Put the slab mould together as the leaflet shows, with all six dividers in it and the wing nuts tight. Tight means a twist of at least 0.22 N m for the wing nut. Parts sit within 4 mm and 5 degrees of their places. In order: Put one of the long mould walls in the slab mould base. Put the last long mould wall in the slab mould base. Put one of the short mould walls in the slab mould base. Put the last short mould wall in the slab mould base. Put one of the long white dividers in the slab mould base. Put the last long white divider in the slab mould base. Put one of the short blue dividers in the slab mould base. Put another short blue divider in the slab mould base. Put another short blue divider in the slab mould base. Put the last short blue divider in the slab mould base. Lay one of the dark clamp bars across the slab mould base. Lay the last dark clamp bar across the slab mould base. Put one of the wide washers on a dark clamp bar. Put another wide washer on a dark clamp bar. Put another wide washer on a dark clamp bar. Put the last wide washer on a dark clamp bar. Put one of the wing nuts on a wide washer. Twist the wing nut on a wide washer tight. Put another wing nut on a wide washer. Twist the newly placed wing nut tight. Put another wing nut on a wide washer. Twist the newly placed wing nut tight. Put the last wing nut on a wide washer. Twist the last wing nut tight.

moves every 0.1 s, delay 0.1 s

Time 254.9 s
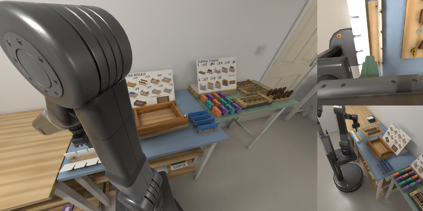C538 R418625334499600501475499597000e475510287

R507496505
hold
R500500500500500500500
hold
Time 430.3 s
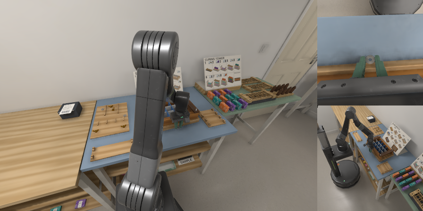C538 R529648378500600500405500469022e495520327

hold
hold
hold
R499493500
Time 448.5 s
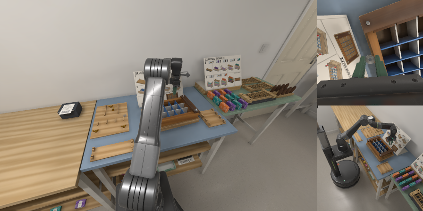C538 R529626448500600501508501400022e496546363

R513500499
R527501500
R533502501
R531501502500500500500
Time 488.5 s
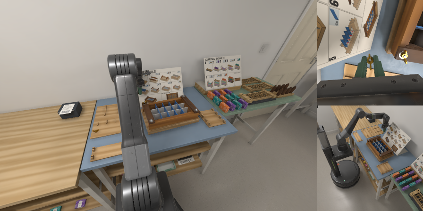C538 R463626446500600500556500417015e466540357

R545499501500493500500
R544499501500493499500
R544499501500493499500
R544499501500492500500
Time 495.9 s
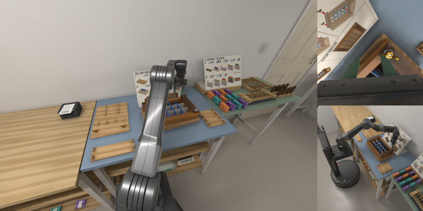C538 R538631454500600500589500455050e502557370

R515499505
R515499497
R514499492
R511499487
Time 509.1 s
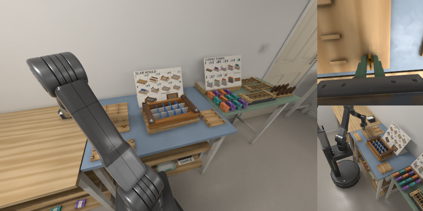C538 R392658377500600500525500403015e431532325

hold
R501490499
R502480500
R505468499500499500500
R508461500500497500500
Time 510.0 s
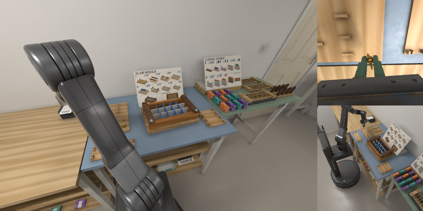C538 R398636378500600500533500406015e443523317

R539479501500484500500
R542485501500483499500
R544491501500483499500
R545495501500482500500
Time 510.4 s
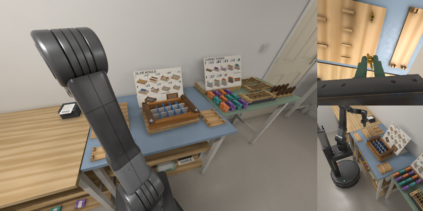C538 R417626378500600500557500418015e458516311

R545498501500482500500
R545499501500482499500
R545500501500482499500
R545499500500482500500
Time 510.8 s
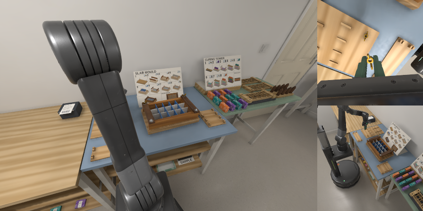C538 R437626379500600500578500437015e466514308

R545499500500482500500
R545499501501481499500
R544500501501481499500
R544500501500482499500
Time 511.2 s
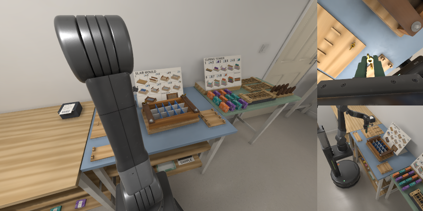C538 R454625379499600500591501458015e471513306

R545501501500482499500
R544502502500482499500
R542503501500483499500
R538505501500484499500
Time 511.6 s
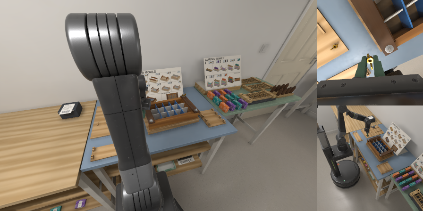C538 R474626380499600500599501485015e476512305

R526506501500489499500
R514507500500494499500
R506504500
R501501500
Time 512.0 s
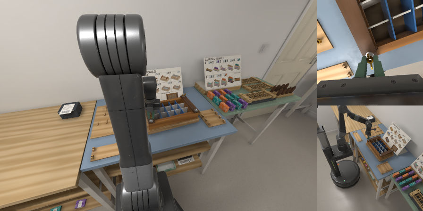C538 R486629380500600500600500503015e478513308

hold
hold
hold
R500499499
hold
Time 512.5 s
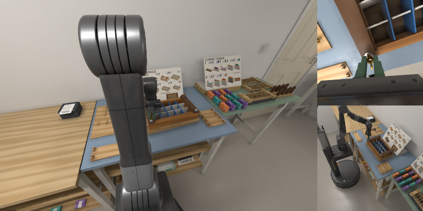C538 R486629380500600500600500503015e478513308

R499500499
hold
hold
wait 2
R498500499
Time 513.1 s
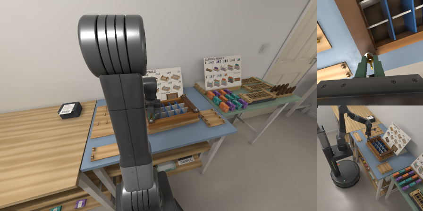C538 R486629380500600500600500503015e478513308

R497501498
R498503499
R500505499
R500506499
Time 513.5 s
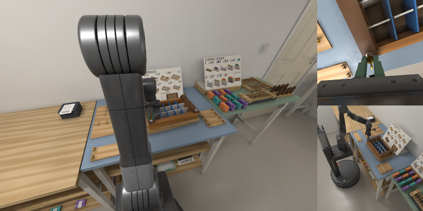C538 R485630380500600500600500503015e478513308

R500505499
R500504499
R500503500
R500499500
hold
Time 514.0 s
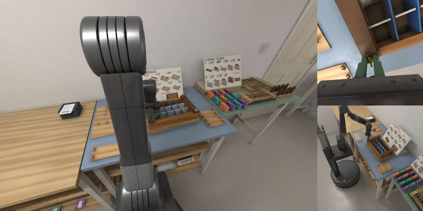C538 R485632379500600500600500503014e478513310

hold
hold
hold
hold
R500500500500500500536
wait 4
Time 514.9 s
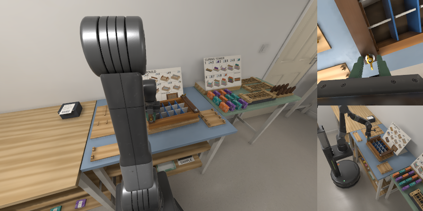C538 R485632380500600500600500503050e478513310

R500499499
R499498495
R497496487500499500500
R491496484
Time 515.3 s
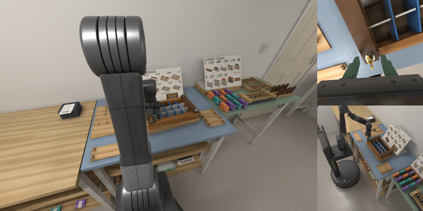C538 R485632378500600500600500503050e478513307

R482497487501499500500
R477499492
R479500498500499501500
R484500505499498501500
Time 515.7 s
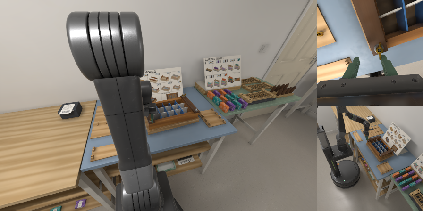C538 R477631374501600501600499505051e476512303

R489500513
R494500519500499500500
R499500521
R504499519501498500500
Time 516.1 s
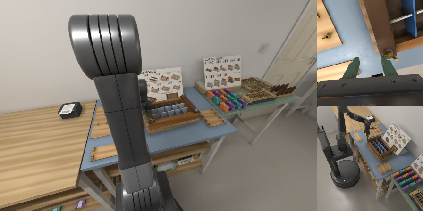C538 R474631378500600500600500506051e475513308

R511500512
R515500505500499501500
R516499500500499501500
R515500494500498500500
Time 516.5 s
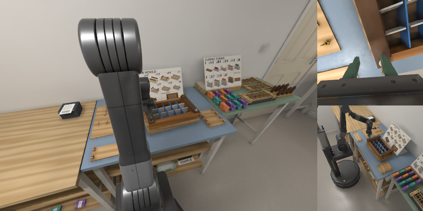C538 R477631384500600500600500508050e476514312

R512500486
R507500480501499499500
R502500476500499499500
R497499478
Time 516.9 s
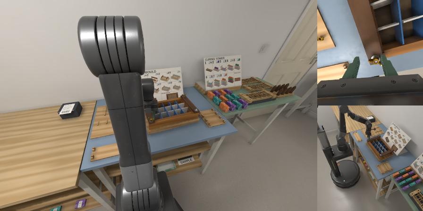C538 R482631378500600501599500511050e477512306

R491499486500499500500
R486500493
R484500498500499500500
R485500504499499500500
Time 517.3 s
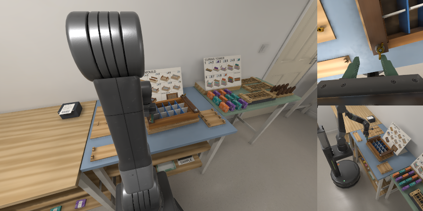C538 R478631373500600501599500512051e477512303

R488500512499499500500
R492500519500498501500
R497500521
R503500519
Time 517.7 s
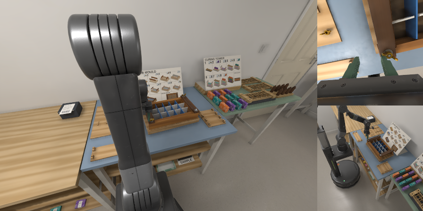C538 R474631379500600500599500514050e475513309

R509500513500498500500
R514499506
R516499501501499500500
R516499495501499500500
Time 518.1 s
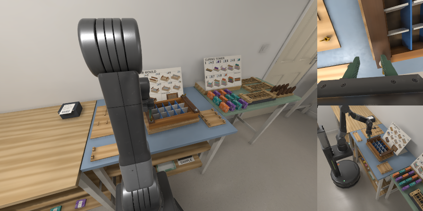C538 R478631384499600499599501516050e476514312

R512500487
R508500480500498499500
R504500476
R499499479500499500500
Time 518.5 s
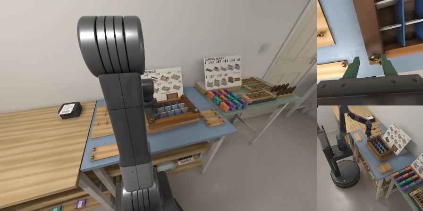C538 R482631379500600500598500518050e477513308

R492499486500499500500
R486500492
R484500496500499500500
R485500502
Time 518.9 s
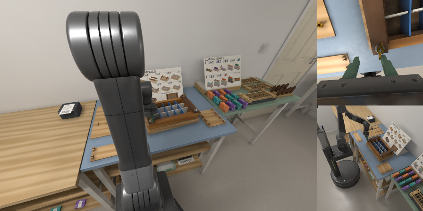C538 R479631373500600500598500519051e477512303

R487500512500499500500
R491500519500498500500
R495500521
R501500519
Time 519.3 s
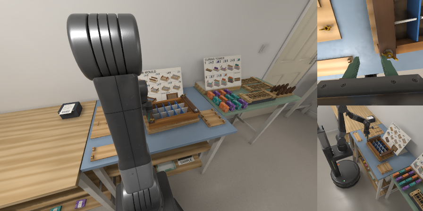C538 R474631377500600500598500521051e475513307

R509500513500498500500
R514499507
R516499503
R514500501
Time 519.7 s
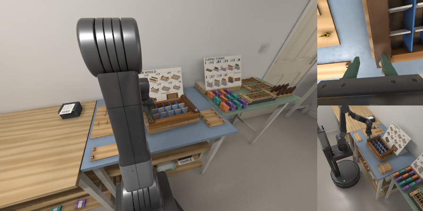C538 R477631383500600499597500523050e475514312

hold
hold
R500499499
hold
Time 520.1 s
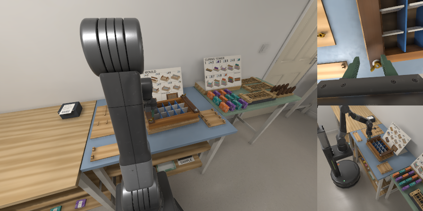C538 R480631383500600500597500523050e476514312

R502499495
R506499487
R507500480
R504500477
R499499478
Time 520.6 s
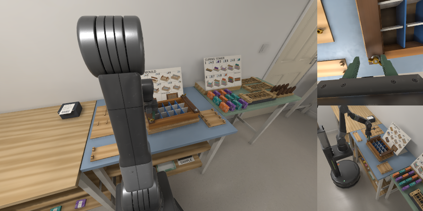C538 R482631379500600500597500523050e477513308

R492499485
R487500492
R484500496
R484500502
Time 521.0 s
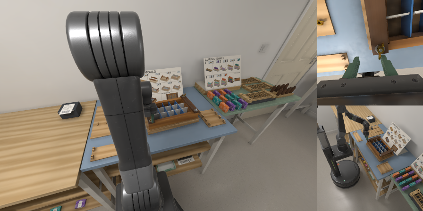C538 R479631373500600500597499523051e477512303

R487500511500500501500
R491500519
R495500522
R500500520
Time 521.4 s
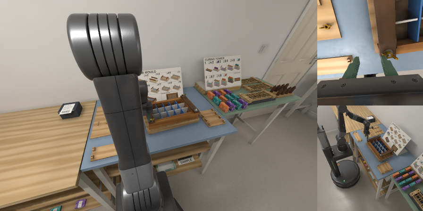C538 R474631377500600500597500522051e475513307

R508500514
R514499507
R517499502
R516499497
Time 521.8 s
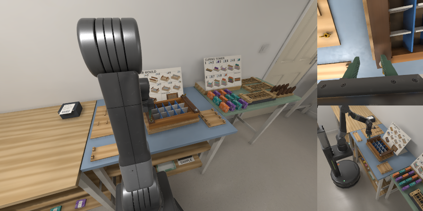C538 R477632383500600500597501523050e476514312

R513500488
R512500486
R513500492
R511500499
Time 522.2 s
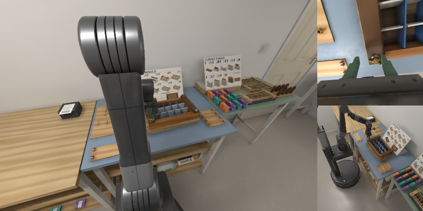C538 R483632380500600500597500523050e477513309

R506500501
hold
hold
R499500499500500500476
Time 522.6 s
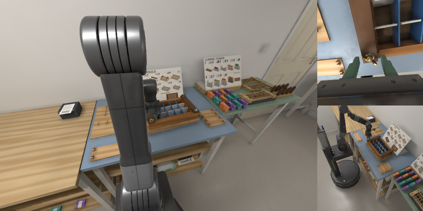C538 R485632380500600500597500523050e478513309

hold
hold
hold
hold
hold
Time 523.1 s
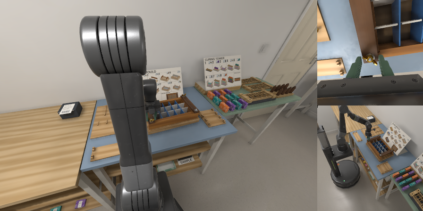C538 R485632379499600500597501523030e478513309

R501499499500508500500
R500499499500523500500
R500499500500536500497
R500500500500542500496
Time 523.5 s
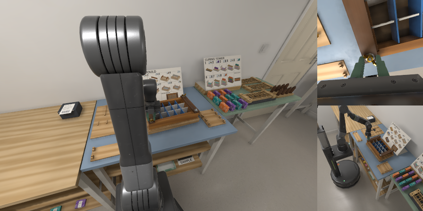C538 R485632379500600500600500499024e478513309

R500500500500541500500
R500500500500534500503
R500500500500528500500
R500500500500526500500
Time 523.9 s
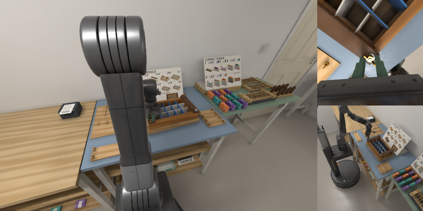C538 R485632379500600500586500450023e478513309

R500500500500526500500
R500500499500526500500
R500499499500526500500
R500499499500526500500
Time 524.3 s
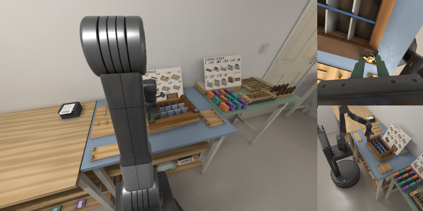C538 R485632380500600500560500420026e478513309

R500499499500523500500
R500499499500516500500
R500499499500511500500
R500500499500496500500
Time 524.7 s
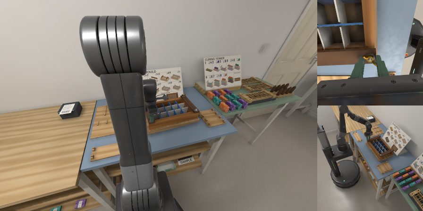C538 R485632379500600500532500405027e478513309

hold
hold
hold
hold
R500491500500500500518
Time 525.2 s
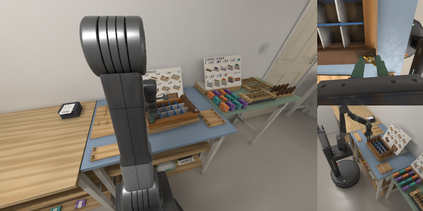C538 R485632379500600500536500407026e478513309

R498484500500500500504
R485483501
R471486504
R460492506
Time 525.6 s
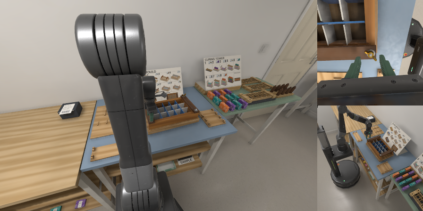C538 R481626380500600500536500407042e477512306

R454496507
R452499507
R452501507
R452505507
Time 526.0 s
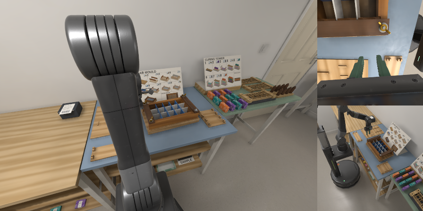C538 R463624383500600500536500407030e473513308

R453511507
R459521506
R465530505
R476534504501501501500
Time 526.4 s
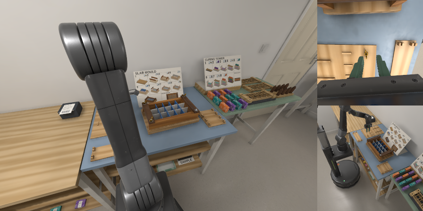C538 R441631387500600500536500407030e461517318

R487534502
R495527500
R499518499500500500500
R500509499
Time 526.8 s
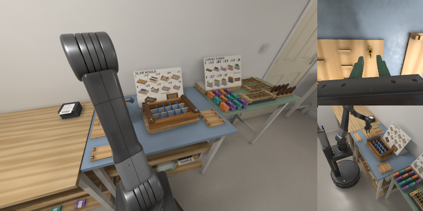C538 R436644388500600500535500406030e456521324

hold
hold
hold
hold
R501506499
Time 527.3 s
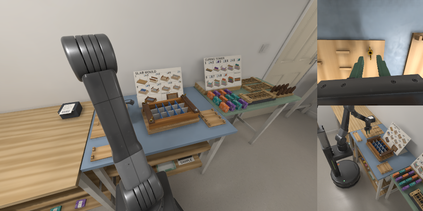C538 R436646388500600500535500406030e455522325

R502514499
R501520500
R501521499
R501517499
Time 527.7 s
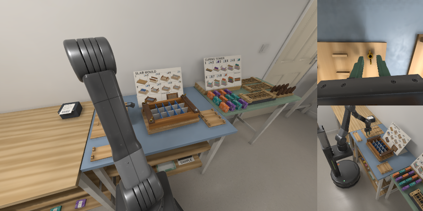C538 R436653388500600500535500406030e453524329

R501511499
R501505499
hold
hold
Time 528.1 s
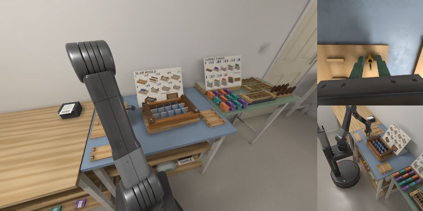C538 R436658387500600500535500406030e451526332

R500499499500500500470
hold
hold
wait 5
R501491500
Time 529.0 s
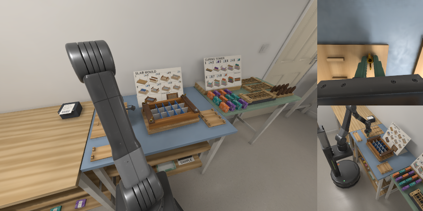C538 R436658387500600500535500406015e451526332

R501481499
R503470498500499501500
R506463498
R511460497500499500500
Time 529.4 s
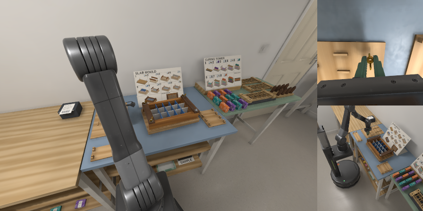C538 R437646387499600500536500407015e457521325

R516461496
R522465494500498499500
R528471492500497500500
R534478491500496500500
